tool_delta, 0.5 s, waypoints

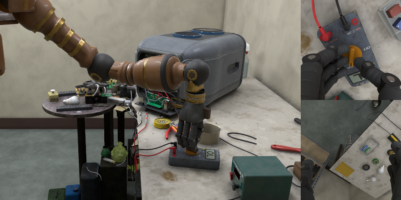R -117 -12 494, 0 100 0, 66 0 75, 126, tips 0 -75 145, 23 74 147, 0 74 147, -23 74 147. L 145 478 968, 0 100 0, 63 0 77, 9, tips 0 15 145, 23 -12 147, 0 -12 147, -23 -12 146. Camera 544, 1 33 95, 100 -3 0

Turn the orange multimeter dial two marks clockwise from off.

R500500500500500500500 L522482446500500500551t500525500i500474500m500474500r500474500
